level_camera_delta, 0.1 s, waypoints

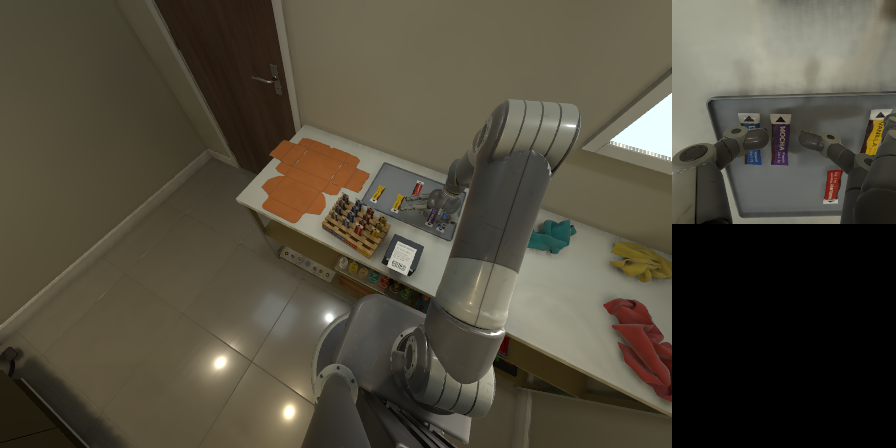R 404 811 491, 0 100 1, -84 -1 54, 35, tips 0 -31 158, 30 124 157, 0 28 160, -30 125 157. Base. Camera 1658, 0 87 50, 100 0 0

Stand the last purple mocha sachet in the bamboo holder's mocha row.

R500510499500499500499t500501500i500500500m500500500r500501500 B500500500
